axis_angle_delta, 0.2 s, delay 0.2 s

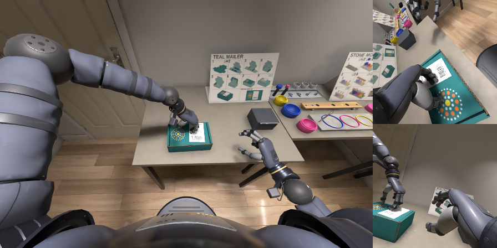R 381 -235 143, 65 53 -54, 65 -4 76, 50, tips 15 14 124, 24 79 125, 6 79 125, -10 40 66, -21 39 59. L 477 0 87, -1 20 -98, -6 98 20, 37, tips 15 -19 124, 23 -71 124, 6 -72 124, -10 -40 66, -22 -39 59. Base. Head 0 53. Camera 124 0 606, 61 0 -80, 0 -100 0

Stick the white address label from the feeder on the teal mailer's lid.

right position: 0.0 0.0 0.0; thumb: 0.0 0.0 0.0; index: 0.0 0.0 0.0; middle: 0.0 0.0 0.0; ring: 0.0 0.0 -0.1; little: 0.0 0.0 0.0
left position: -4.3 0.1 -0.2; rotation: 0.72 0.68 -0.18 0.9; gripper: 4.3; thumb: 0.0 0.1 0.0; index: 0.2 -0.6 0.2; middle: 0.1 -0.4 0.2; ring: 0.0 0.0 0.0; little: 0.0 0.0 0.0
base: 0.0 0.0 0.0
head: 0.1 0.0
